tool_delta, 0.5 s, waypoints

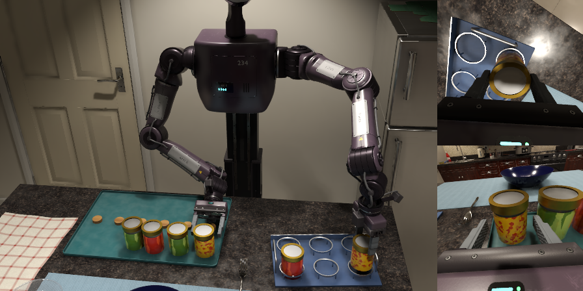R -86 1040 1245, -16 21 -96, -99 0 16, 79. L 394 974 1094, 0 100 1, 23 1 -97, 69. Base. Camera 1101, -2 49 87, 100 4 0

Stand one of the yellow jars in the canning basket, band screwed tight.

R499500534500500500500 L500500532500500500487 B500500500
